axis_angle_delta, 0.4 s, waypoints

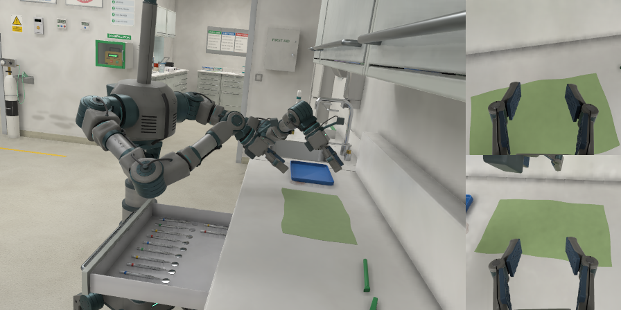R 572 123 255, 63 52 -58, 63 -78 -1, 63. L 718 240 268, 68 16 -72, 29 -96 6, 64. Base. Camera 1146 -945 609, -57 78 -27, 79 61 9

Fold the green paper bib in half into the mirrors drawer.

right position: 2.3 4.1 -2.7; rotation: -0.54 0.58 -0.61 5.8
left position: 3.5 1.0 -3.6; rotation: 0.17 0.57 0.80 9.3
base: 0.0 0.0 0.0
